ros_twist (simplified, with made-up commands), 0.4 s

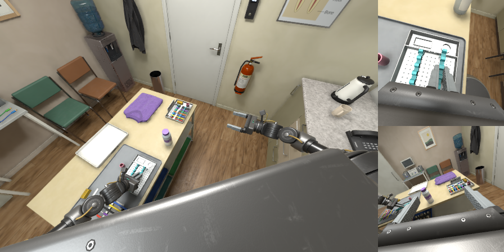R 478 -378 298, 69 71 -16, 70 -70 -15, 110. L 383 232 55, 50 -40 -77, -63 -78 0, 11. Base. Camera 119 -19 881, 54 -15 -83, -26 -96 0

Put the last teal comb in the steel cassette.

right_twist: {linear: {x: 0.000, y: 0.000, z: 0.000}, angular: {x: 0.00, y: 0.00, z: 0.00}}
right_gripper: {position: 0.110}
left_twist: {linear: {x: 0.000, y: -0.001, z: -0.008}, angular: {x: 0.01, y: 0.02, z: 0.00}}
left_gripper: {position: 0.000}
cmd_vel: {linear: {x: 0.000, y: 0.000}, angular: {z: 0.000}}
